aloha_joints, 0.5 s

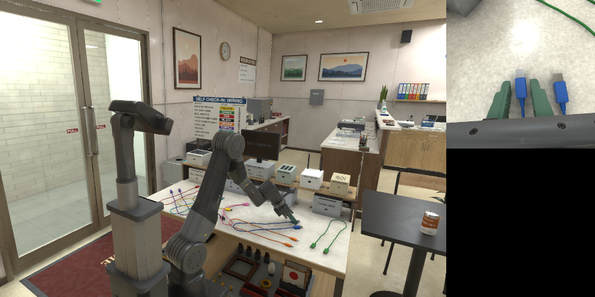R joints 15 35 101 -69 24 96, 588 -259 16, 40 -51 -77, -79 -62 0, 26. Torso joints 331. Base. Camera -555 -516 656, 83 50 -24, 51 -86 2
[0.270, 0.613, 1.771, -1.200, 0.424, 1.684, 0.23, 0.331, 0.000, 0.000, 0.000]

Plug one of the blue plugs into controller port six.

[0.269, 0.614, 1.771, -1.199, 0.424, 1.684, 0.00, 0.331, 0.000, 0.000, 0.000]
